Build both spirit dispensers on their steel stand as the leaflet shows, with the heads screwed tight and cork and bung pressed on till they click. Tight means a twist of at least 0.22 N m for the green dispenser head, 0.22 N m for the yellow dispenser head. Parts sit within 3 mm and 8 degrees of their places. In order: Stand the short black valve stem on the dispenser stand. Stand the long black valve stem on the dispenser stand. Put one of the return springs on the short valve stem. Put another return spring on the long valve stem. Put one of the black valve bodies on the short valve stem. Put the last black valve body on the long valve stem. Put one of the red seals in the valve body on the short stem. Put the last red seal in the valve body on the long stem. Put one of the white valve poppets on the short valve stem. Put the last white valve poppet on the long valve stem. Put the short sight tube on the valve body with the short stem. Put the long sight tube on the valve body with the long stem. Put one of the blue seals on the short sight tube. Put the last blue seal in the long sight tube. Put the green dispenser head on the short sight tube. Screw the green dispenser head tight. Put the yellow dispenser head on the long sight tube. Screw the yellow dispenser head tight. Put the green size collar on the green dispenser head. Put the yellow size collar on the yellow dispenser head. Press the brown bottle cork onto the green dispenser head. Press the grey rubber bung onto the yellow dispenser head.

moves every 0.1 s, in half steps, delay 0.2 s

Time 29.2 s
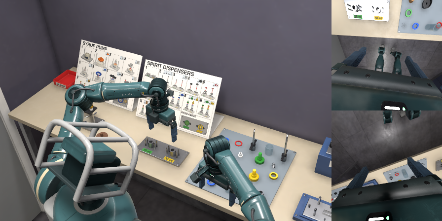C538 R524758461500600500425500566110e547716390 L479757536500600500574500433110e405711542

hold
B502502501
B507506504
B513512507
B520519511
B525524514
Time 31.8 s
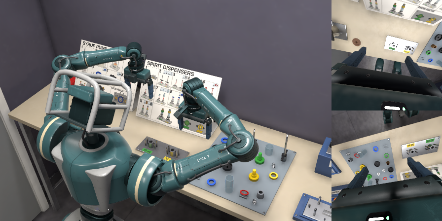C538 R510758539500600500417500556110e546716473 L453757606500600500585500447110e379711598

R500500500500596500460 L449512533
R500500500500596500460 L444512534
R500500500500596500460e491482494 L444514534
R500498500500596500463 L444514536
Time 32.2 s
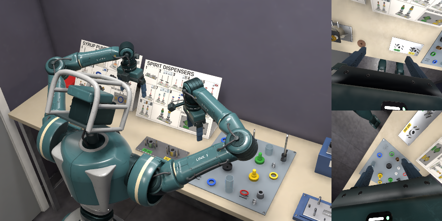C538 R510758539500600500474500597076e544713472 L443759612500600500585500447110e372713599

R500498500500596500500 L444512534
R500500500500596500500e491482494 L444512534e456512495
R500500500500594500500 L444514534e456512493
R498500500500594500500 L444512534e458518494
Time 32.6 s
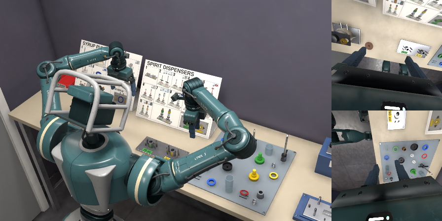C538 R510758539500600500545500589040e543710471 L431762619500600500585500447110e361717600

R500500500500596500500 L444512534e461518492
R500500500500596500500 L444512536e463514491
R502502500500590500500 L446512534
R511508506502562498500 L456510528
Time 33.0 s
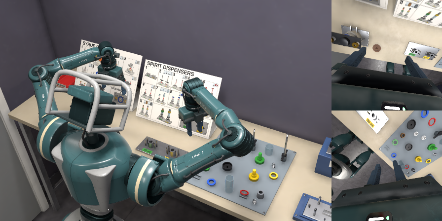C538 R510758539500600500593500537034e540706470 L419765627500600500585500447110e352721598

R524514515506532499500e499500496 L470508518
R538524524511524498500 L486504509
R549530530513528496500e516524499
R554534535513532496500e522534502
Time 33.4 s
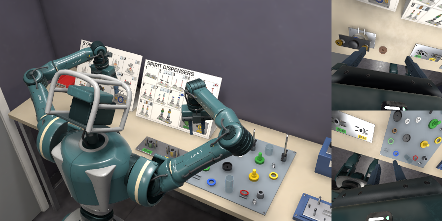C538 R514760541501600503600499496034e539704469 L410767632500600500585500447110e346724597

R556534536515534499500 L500500500
R554534535515532497500
R555534533513532496500e515530507
R557534534511532494500e514530511
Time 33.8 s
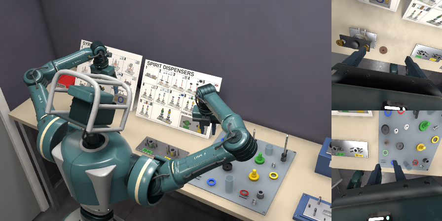C538 R526767549504599513596500472034e543710469 L410767632500600500585500447110e345724597

R558534534512532492500e508518512
R557532534512532490500e507514516
R555532533512534492500e511524518
R557534534512534492500
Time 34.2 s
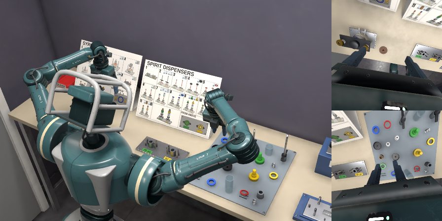C538 R538775556513597520586499449034e545715471 L410767632500600500585500447110e345724597

R557534532512532490500
R557532532511532488500
R557532532511532488500e504524531
R557532532509532487500e503528535
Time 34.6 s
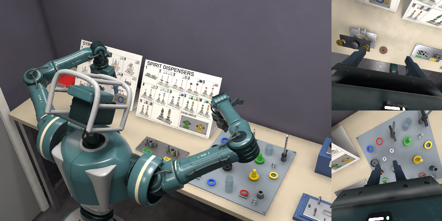C538 R551782564524594523570499429034e547719476 L410767632500600500585500447110e345724597

R559532530509532487500e498518540
R557530530509532487500
R556530527506532489500
R544526523506524491500
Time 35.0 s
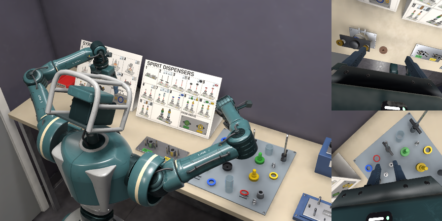C538 R564790571538590521551499414034e547724484 L410767632500600500585500447110e345724597

R529518516505516493500
R515508507503510495500
hold
hold
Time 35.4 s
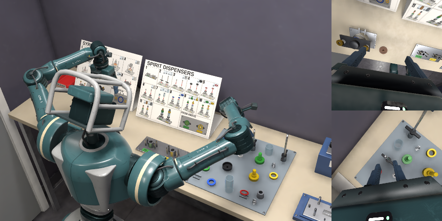C538 R572795575546587518535500406034e546727492 L410767632500600500585500447110e345724597

hold
hold
hold
R500500498
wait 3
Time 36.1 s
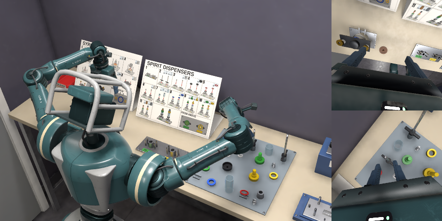C538 R572795575547586517535500406034e546727493 L410767632500600500585500447110e345724597

R507512504
R515526505
R519534506
R519536506e505532505
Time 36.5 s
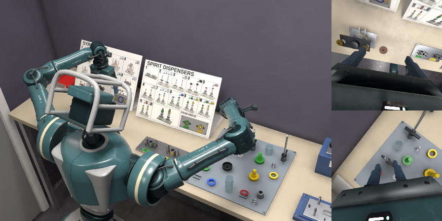C538 R573796575547586517534500406034e546727493 L410767632500600500585500447110e345724597

R517532505e505532505
R515526505
R507514504
hold
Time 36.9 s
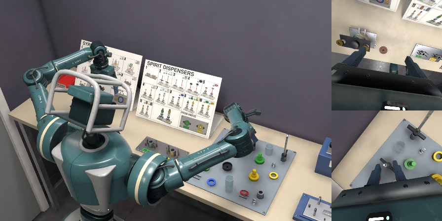C538 R577804576547587517534500406034e546733495 L410766632500600500585500447110e345724597

hold
R500498500500500500472
hold
R500500500
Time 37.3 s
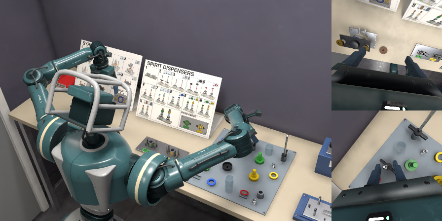C538 R578805577547586517535500406034e546734496 L410767632500600500585500447110e345724597

hold
hold
hold
R500498500
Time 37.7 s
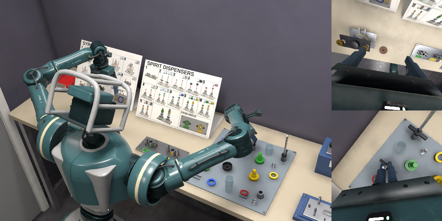C538 R578805577547586517535500406007e546734495 L410767632500600500585500447110e345724597

R500484500500500502497
R500468500
R500454502
R494450501500498500500
R471460502500488500500
